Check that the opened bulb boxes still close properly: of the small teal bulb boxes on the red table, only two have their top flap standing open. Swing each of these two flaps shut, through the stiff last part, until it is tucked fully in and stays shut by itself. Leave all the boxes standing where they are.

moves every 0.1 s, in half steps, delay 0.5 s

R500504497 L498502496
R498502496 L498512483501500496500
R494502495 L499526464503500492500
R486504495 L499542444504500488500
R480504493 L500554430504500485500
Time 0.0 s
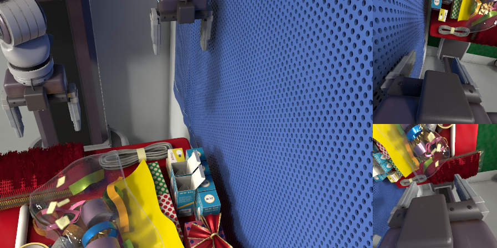C545 R442638381500600499402500480094e413527410 L503623431500600500402500479094e488501446

R474502491 L500560423502498484500
R470502490 L500560423503498482500
R467504491 L500562423503500482500
R467504491 L502564424503500482500
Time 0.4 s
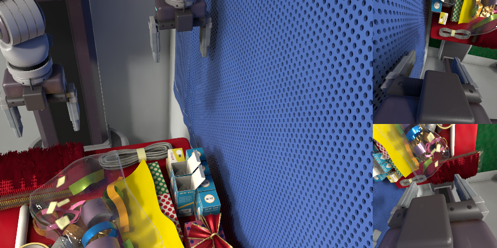C545 R441637381500600499402500480094e413526410 L503627427504600501402504480094e488503443

R467504491 L505566426502500484500
R467502491 L506568428502500484500
R470502490 L509566434502500484500
R474504491 L509564444501500486500
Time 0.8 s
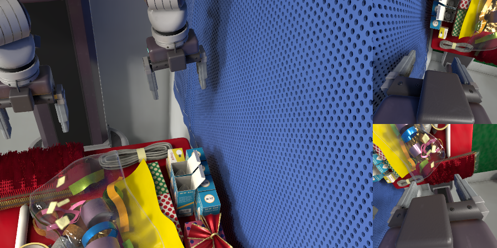C545 R435638380500600499402500480094e410525409 L503639411516599504404516479094e484517432

R480504493 L511556456501500488500
R486502495 L509546467500500493500
R492502497 L507530480
L503514492498500499500
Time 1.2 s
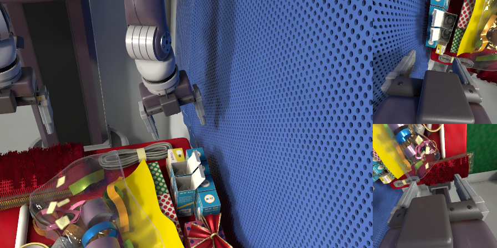C545 R428637378501600499402500480094e406524408 L504653397527596507406528479094e480534421

L501504496
hold
hold
hold
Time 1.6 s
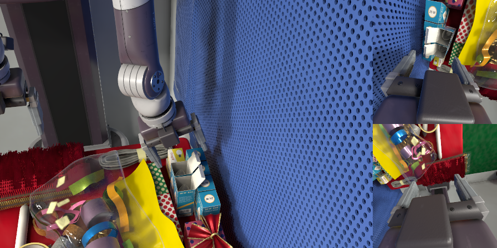C545 R425638378500600499402500480094e404523407 L505663389533594508408534480094e478549414

R501504496 L501504496
R500506493 L500506493
hold
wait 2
L505514504
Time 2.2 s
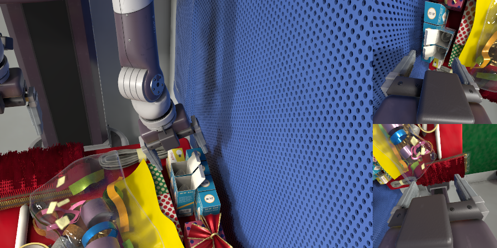C545 R424638378500600499402500480094e404523407 L506664388534594508408535479094e478550414

L510526510
L511536508
L510538503501500498496
L507532498501500496500
